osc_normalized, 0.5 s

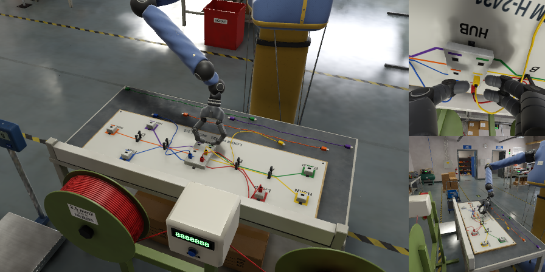R 737 -352 84, 56 -8 -82, 11 99 -2, 27, tips 0 -25 159, 15 24 160, -15 24 160. Base. Camera 1975 -197 1184, -76 -10 -64, -13 99 0

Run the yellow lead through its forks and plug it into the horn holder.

[-0.265, 0.268, 0.323, 0.481, -0.129, -0.068, 0.64, 0.000, 0.000, 0.000, 0.000, 0.000, 0.000, 0.000, 0.000, 0.000, 0.000, 0.000, 0.000]
